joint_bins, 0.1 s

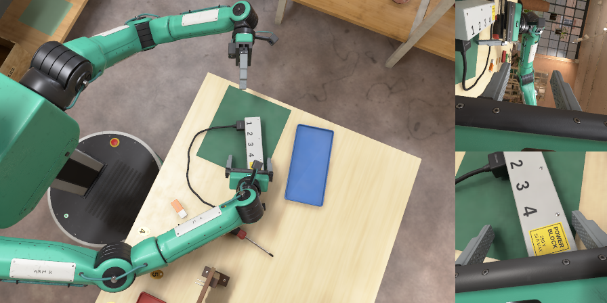R joints 70 -18 -73 41 -77 67 -68, 579 336 21, -31 66 -68, 91 43 0, 110. L joints -9 44 39 98 132 -85 -156, 456 505 159, 48 -88 0, -1 0 100, 57. Torso joints 618. Camera 637 116 1120, -12 19 -98, 87 50 -1

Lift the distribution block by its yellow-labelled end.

128 128 128 129 128 127 129 162 128 128 128 128 128 128 128 133 128
